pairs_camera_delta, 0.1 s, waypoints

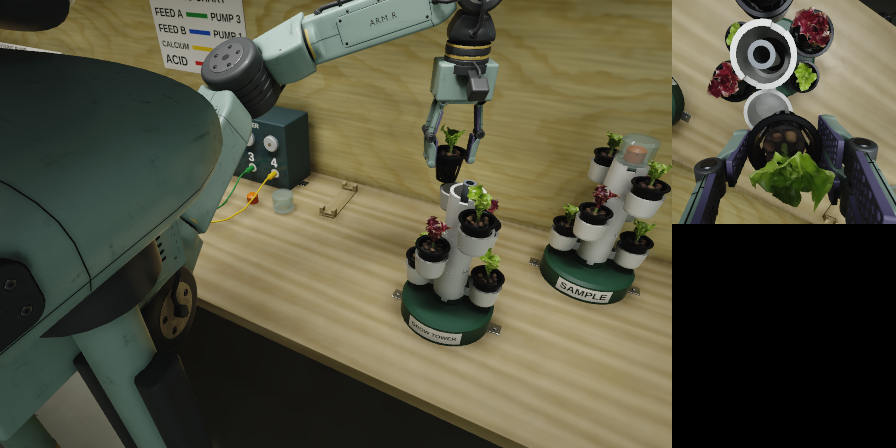R 191 -120 695, 0 82 57, -100 1 -1, 55. Base. Camera 606, -1 -82 -57

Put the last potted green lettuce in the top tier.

position x=+11 y=+5 z=-4 rotation rx=+0.2 ry=+0.3 rz=-0.3 grip=-3 | base forward=+0 left=+0 turn_left=+0.0
